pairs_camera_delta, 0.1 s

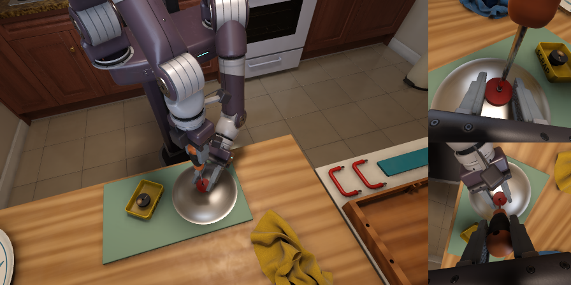R -41 25 556, 6 59 80, 74 52 -44, 32. L -34 124 684, -41 91 0, -86 -39 34, 40. Base. Camera 693, -5 -59 -81

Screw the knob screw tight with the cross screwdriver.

R: position x=+1 y=+2 z=-1 rotation rx=+2.1 ry=+16.9 rz=+23.5 grip=-32 | L: position x=+0 y=+1 z=+2 rotation rx=+0.2 ry=+0.2 rz=-0.1 grip=-10 | base forward=+0 left=+0 turn_left=+0.0
